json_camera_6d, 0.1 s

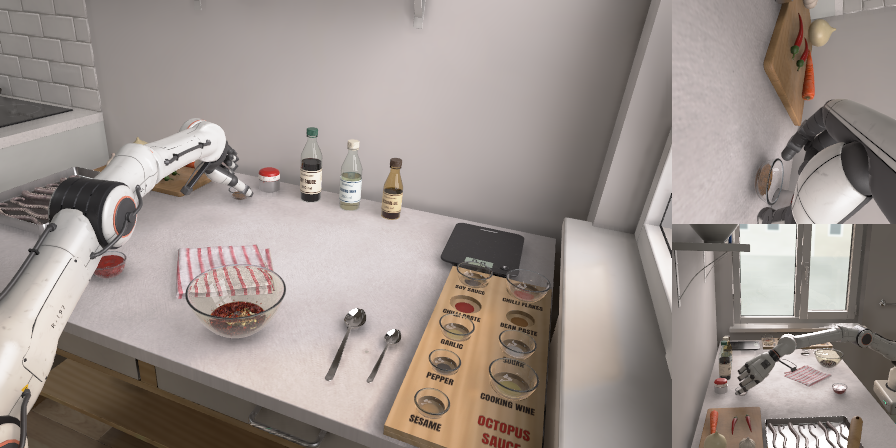R -276 -105 1404, 49 44 75, -67 -36 65, 47, tips 21 19 176, 22 113 178, 9 62 105, -14 57 94, -30 55 85. Base. Camera 568, 5 -90 -44
{"arm": {"position": [-0.276, -0.105, 1.404], "rotation": [-0.555, 0.823, -0.123, -0.672, -0.356, 0.649], "gripper": 0.047, "thumb": [0.021, 0.019, 0.176], "index": [0.022, 0.113, 0.178], "middle": [0.009, 0.062, 0.105], "ring": [-0.014, 0.057, 0.094], "little": [-0.030, 0.055, 0.085]}, "base": [0.000, 0.000, 0.000]}

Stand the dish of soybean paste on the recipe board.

{"arm": {"position": [-0.275, -0.100, 1.407], "rotation": [-0.555, 0.823, -0.124, -0.672, -0.355, 0.649], "gripper": 0.042, "thumb": [0.022, 0.023, 0.176], "index": [0.022, 0.110, 0.178], "middle": [0.008, 0.062, 0.105], "ring": [-0.014, 0.058, 0.093], "little": [-0.030, 0.056, 0.084]}, "base": [0.000, 0.000, 0.000]}
